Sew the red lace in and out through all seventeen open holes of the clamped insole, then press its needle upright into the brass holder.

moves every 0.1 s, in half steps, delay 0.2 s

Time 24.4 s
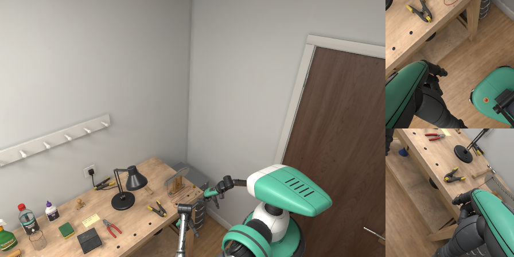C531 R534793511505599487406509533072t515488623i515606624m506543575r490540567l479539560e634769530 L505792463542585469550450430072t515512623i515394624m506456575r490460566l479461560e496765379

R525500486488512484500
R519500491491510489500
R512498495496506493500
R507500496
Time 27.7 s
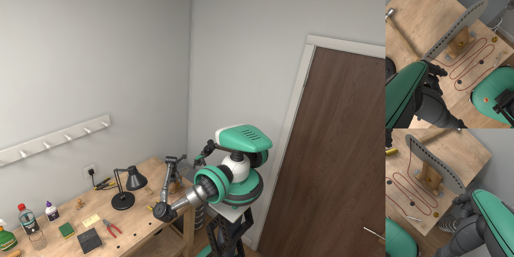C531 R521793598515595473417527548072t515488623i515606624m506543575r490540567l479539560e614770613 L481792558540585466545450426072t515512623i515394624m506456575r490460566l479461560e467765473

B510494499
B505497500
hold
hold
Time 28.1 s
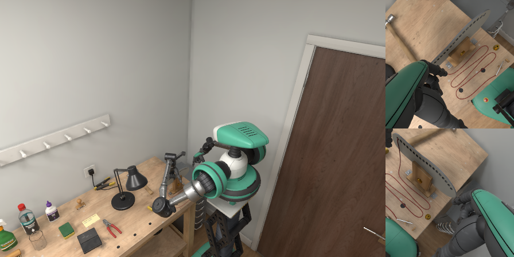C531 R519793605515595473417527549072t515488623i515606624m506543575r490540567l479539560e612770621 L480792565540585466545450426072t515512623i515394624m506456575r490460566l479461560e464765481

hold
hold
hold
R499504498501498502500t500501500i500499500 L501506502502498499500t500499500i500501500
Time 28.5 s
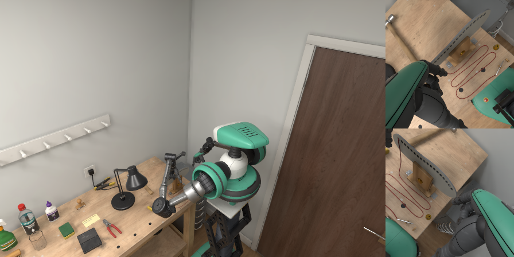C531 R519793604515595473417527549072t515488623i515606624m506543575r490540567l479539560e612770621 L480792564540585466545450426072t515512623i515394624m506456575r490460566l479461560e464765482

R499510487503496505500t500506502i500494502 L502514501509496498500t500494502i500506502
R497522474506494510500t500511501i500489501 L504530499516494496500t500489501i500511501
R495532464510492515500t500514500i500485498 L507542498522490496500t500486500i500515498
R494542453514490518500t500511498i500489496 L511554499529486493500t500489498i500511496
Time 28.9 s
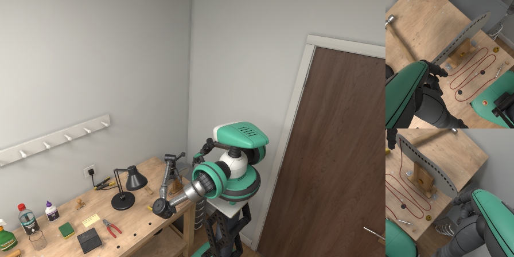C531 R519796603512596475415523547062t515494625i515599626m506543575r490540567l479539560e614771620 L480795565542586472546453424063t515506625i515401626m506456575r490460566l479461560e465766478

R493548448515488521500t500509493i500490488 L512562501533484492500t500491493i500510488
R491550448515486523500t500511486i500488485 L512566501535484493500t500489486i501512485
R491548448514486525500t501510485i501489488 L510566501535484493500t501490485i501511488
R494548447515488523500t501510489i502490494 L510560501533486494500t501490489i501510494
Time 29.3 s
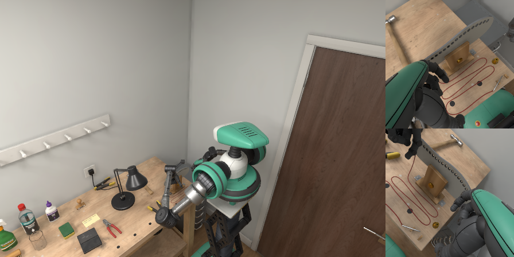C531 R517804594502599484410508542040t515508620i515583617m506543575r490540567l479539560e618773616 L482806566547588492551466421041t516492620i515417617m506456575r490460566l479461560e470768467

R493548448513488522500t501511495i501491499 L510552501530486496500t501489495i501509499
R493542457511488520500t500510498i501489500 L508540500522490496500t500490498i501511500
R494534467510490515500t501510500i501490500 L504526499513494497500t501490500i501505500
R497520481506494510500i501495500 L500512500506496500500i501505500
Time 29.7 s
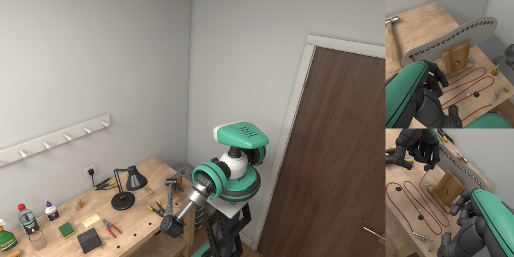C531 R515815583485599494406488533017t517523606i517568608m506543575r490540567l479539560e625777608 L485818567551584517558482420018t517477606i517433608m506456575r490460566l479461560e479770453

R499510489503498505500t501504500i501496500 Lt501496500
Ri500497499m500501500r500500499 Lt499504499i500503499m500500499
Rt500503497i501490496m500501498r500500498l500500498 L502500501t500496497i501510496m500500497r500499498l500500498
Rt500501500i500499500m500501500r499500500l499500500 Lt500498500i499500500m500501500r499500500l499500500
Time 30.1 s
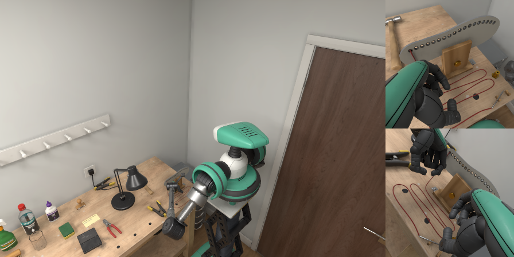C531 R514818580481598497406483530007t518530607i518561608m506543574r490540566l479539560e626778606 L485820567551584521559484421010t517471606i518437608m506456574r490460566l479461560e481770452

Rt500503499i500499499l500500501 Li499498501m500500501r500500501l500500501
Rt500501501i499504501m500500501r500500501l500500501 Lt500500501i499495502l500500501
R501506502501500498500
R501516504503502495500
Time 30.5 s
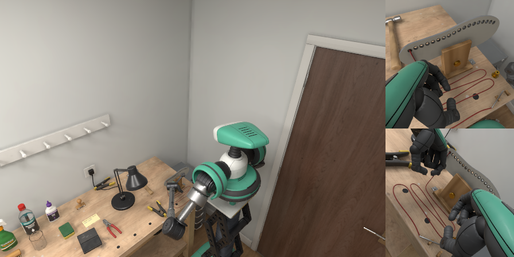C531 R514818580481598497406483530003t518533606i518558607m506544574r490540566l479539560e626778606 L485820567551584521559484421006t517469606i518439608m506456574r490460566l479461560e481770452

R502530509507504489500i500501501
R501542513510506484500
R502556517513506481500
R501562519514506479500
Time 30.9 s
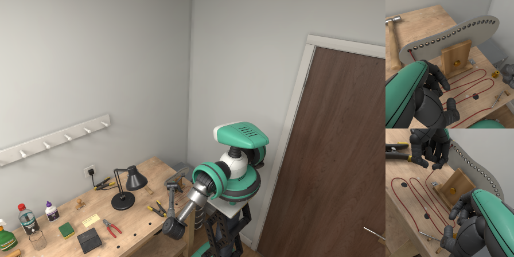C531 R514822582486599501406487531004t518533606i518560608m506544574r490540566l478539560e625779605 L485820567551584521559484421007t517469606i518437608m506456574r490460566l478461560e481770452

R501560519513506481500
R500550516513506483500e472514490
R501534511509506488500e479510494
R501518504506504493500
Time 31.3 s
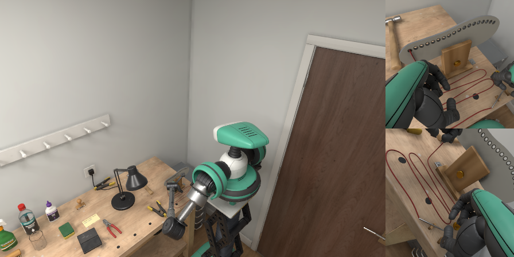C531 R515835586500599510406497534004t518533606i518561608m506544574r490540566l478539560e620783602 L485820567551584521559484421007t517469606i518437608m506456574r490460566l478461560e481770452

R501508502
hold
hold
hold
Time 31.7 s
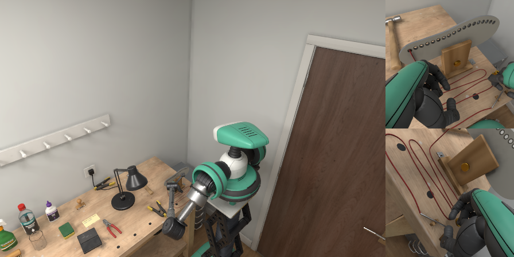C531 R516838587505599514407500537004t518533606i518561608m506544574r490540566l478539560e617785601 L485820567551584521559484421007t517469606i518437608m506456574r490460566l478461560e481770452

R500502500
R500506500
R498514499498498499500
R498518499
R500520500
R501518498
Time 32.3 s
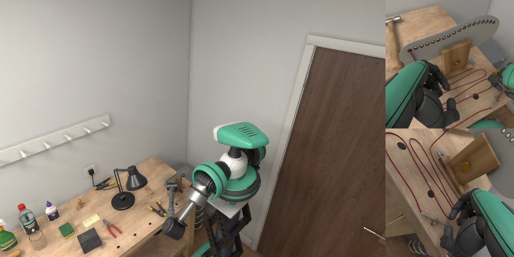C531 R515840587505599513407500536004t518533606i518561608m506544574r490540566l478539560e617785600 L485820567551584521559484421007t517469606i518437608m506456574r490460566l478461560e481770452

R500514500
R500510500
hold
hold
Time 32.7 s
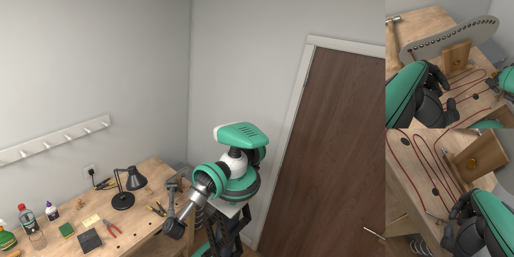C531 R515844587505599513407500536004t518533606i518561608m506544574r490540566l478539560e617785600 L485820567551584521559484421007t517469606i518437608m506456574r490460566l478461560e481770452

hold
Rt500505500i500495500
hold
Ri501495500
Ri501495499
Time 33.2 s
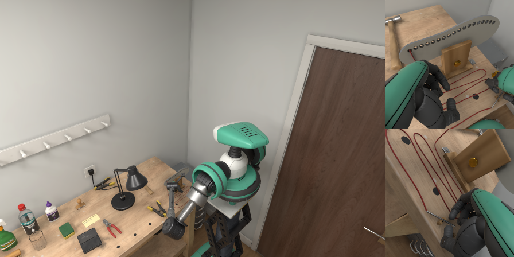C531 R515844587505599513407500536000t518536606i518558608m506544574r490540566l478539560e617785600 L485820567551584521559484421007t517469606i518437608m506456574r490460566l478461560e481770452

Rt500501500i501495499
Rt500501500i500496500
Rt500501499i500497499
Rt500502498i500497498m500500499r500501498l500500499
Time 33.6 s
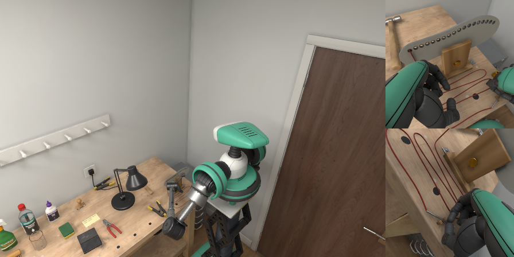C531 R515844587505599513407500536000t518538607i519553608m506544574r490540566l478539560e617785600 L485820567551584521559484421007t517469606i518437608m506456574r490460566l478461560e481770452

Rt501505497i501495497m500500497l500501498
Rr500500497l501500497
Rt500506497i501494497m500500497r500500497l501501498
Rl500500498
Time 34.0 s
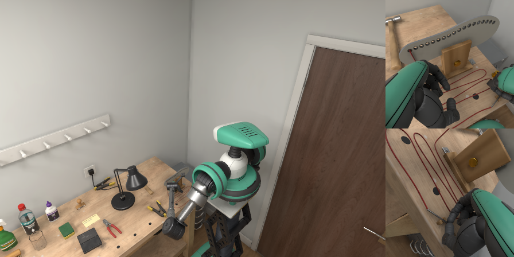C531 R515844587505599513407500536000t518538606i519552608m506544572r490541564l478539558e617785600 L485820567551584521559484421007t517469606i518437608m506456574r490460566l478461560e481770452

Rt501507496m500500498r500501498
R500498500t501508496i502493496m500500498l500500499
R500496500
R500492500t501509495i501491494r500500499l501501499 L498496499
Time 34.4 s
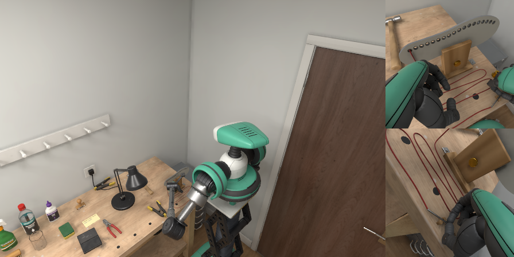C531 R515844587505599513407500536000t518538606i519552608m506544569r490541561l478540556e617785600 L485820567551584521559484421007t517469606i518437608m506456574r490460566l478461560e481770452

R501486496 L493492496498500499500
R500472500499502502500t502510494i499491494m500500499r500500498l500500499 L486480490493500502500
R498456501499504504500 L477468485488498505500
R493440502496508507500t503512494i503489493m500501498r499501499l500500499 L468456481483496510500
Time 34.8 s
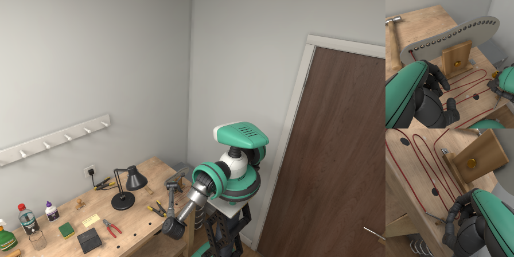C531 R515843587505599513407500536000t517539606i519552608m506544568r490541561l479540555e617785600 L485819567551584520559483421007t517469606i518437608m506456574r490460566l478461560e480770452

R489424501495512509500 L463448477475494516500
R484414500491512510500t503513493i503488492r500501499l500501499e488498507 L461444475471492521500
R475410501487510509500 L459442474469490523500
R465412505479508509500t503514491i503487490m500500499r500500499l500500499 L462442479472492519500
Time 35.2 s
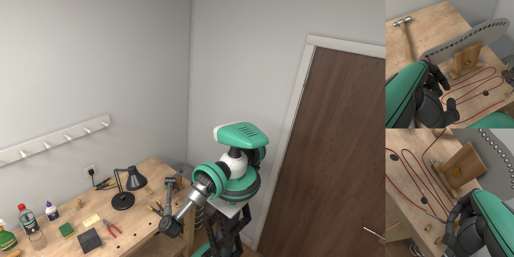C531 R514829587500599510409496542000t517539606i519552609m506545566r490542559l478540554e617785601 L477810562542590509563478426007t517469606i518437608m506456574r490460566l478461560e474764454

R462414504473506507500 L465444491477494510500
R457414505473506507500t503515490i503486489m500500499r500500499l501500499 L471450507482498499500
R455416504478508506500 L479452525486502490500
R449422503487512509500t504516490i504485488m500500499r500501499 L488454542490506485500
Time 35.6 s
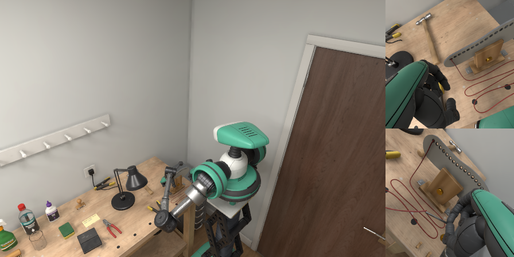C531 R507810587495600495412498547000t517539606i519552608m506545565r490542558l478541553e609785602 L469798558532594495570472434007t517469606i518437608m506456574r490460566l478461560e468763461

R442428501497518510500 L494456552492506483500
R433436494507524512500t504517489i504484487m500500498r500501499l500501499e412502489 L497462549491504487500
R426444488515526514500 L498472537493502496500
R429456485515524514500 L501484521494502500500
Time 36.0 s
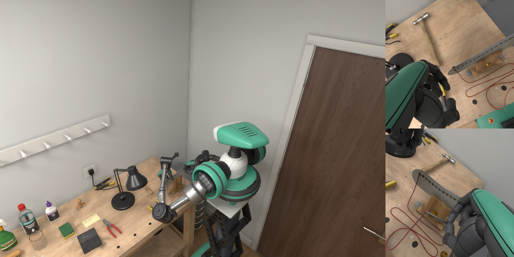C531 R497796587488599488416497554000t517539606i519552608m506545564r490543557l479541552e598786601 L467790565540591487565462435007t517469606i518437608m506456574r490460566l478461560e465765474

R438468483509520513500 L500492508
R454478486504514509500
R472488490
R486494496501502502500 L502500501
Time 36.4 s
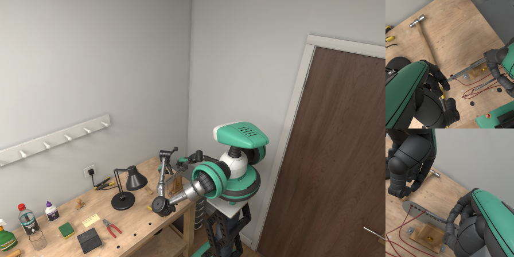C531 R482787585478598498427485567000t517539606i519552608m506545563r490543557l478542551e581786597 L467786570542589482564457436007t517469606i518437608m506456574r490460566l478461560e463764483

hold
hold
hold
hold
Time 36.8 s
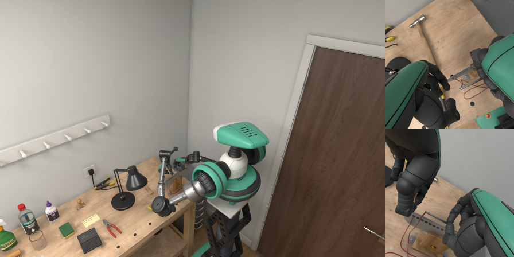C531 R478785584476597500430482569000t517539606i519552608m506545563r490543557l478542551e576785595 L467786570542589483564457436007t517469606i518437608m506456574r490460566l478461560e463764483

hold
hold
hold
L503500503
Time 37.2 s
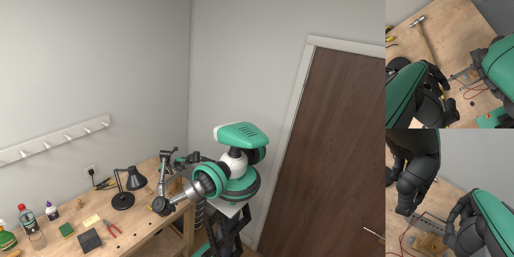C531 R478785584476597500430482569000t517539606i519552608m506545563r490543557l478542551e577785595 L467786570542589483564458436007t517469606i518437608m506456574r490460566l478461560e463764483

L507500506
L513500514501500498500
L520502520502502499500
L521502522
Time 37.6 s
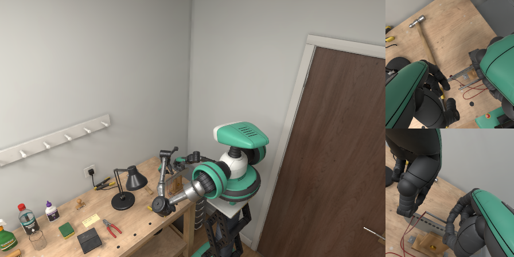C531 R478785584476597500430482569000t517539606i519552608m506545563r490543557l478542551e577785595 L468786571542589483564457436007t517469606i518437608m506456574r490460566l478461560e463765484

L520502520502502499500
L513500514
L507500506
L501500502
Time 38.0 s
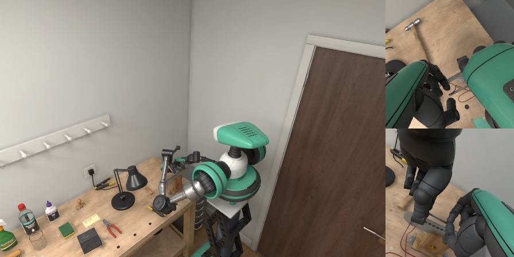C531 R478785584476597500430482569000t517539606i519552608m506545563r490543557l478542551e577785595 L471787575543589483562458434007t517469606i518437608m506456574r490460566l478461560e464766488

L502500501
hold
hold
Lt500497500i500503500
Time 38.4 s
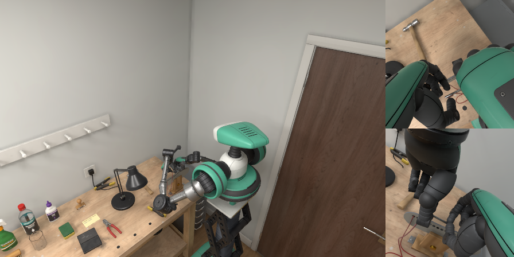C531 R478785584476597500430482569000t517539606i519552608m506545563r490543557l478542551e577785595 L472787576543589483562458434007t517469606i518437608m506456574r490460566l478461560e464766488

Lt500495500i501505500
Li501505500
Li501505500
Li500505500
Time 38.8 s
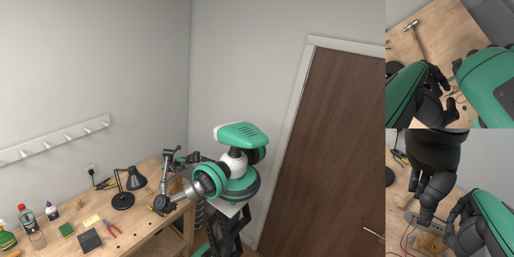C531 R478785584476597500430482569000t517539606i519552608m506545563r490543557l478542551e577785595 L472787576543589484562458434003t517466606i518440608m506456574r490460566l478461560e465766488

Lt500499500i500505500
Lt500498500i500505499
Lt500497500
Lt500501500i500501499
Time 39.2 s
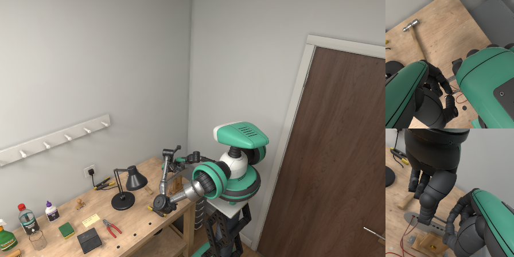C531 R478785584476597500430482569000t517539606i519552608m506545563r490543557l478542551e577785595 L472787576543589484562458434000t517463606i519446609m506456574r490460566l478461560e465766488

Lt501495496i501506496m500500499r500500499l500500499
Lt502488492i503512492m500500497r500500497l501500497
Rt505516490r499500499 Lt502484490i503515489m500500497
Li503514490m500500497r500500497l501499497
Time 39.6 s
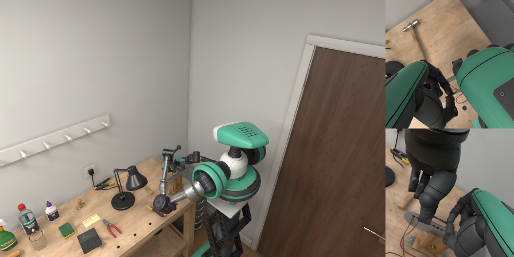C531 R478785584476597500430482569000t517539606i519551608m506545563r490543557l478542551e577785595 L472787576543589484562458434000t518462605i519448607m506456573r490460566l478461559e464766488

Li503515490m500500497r500500497l501499497
Lm500500497r500500497
Lm500500497r500500497l500500498
hold
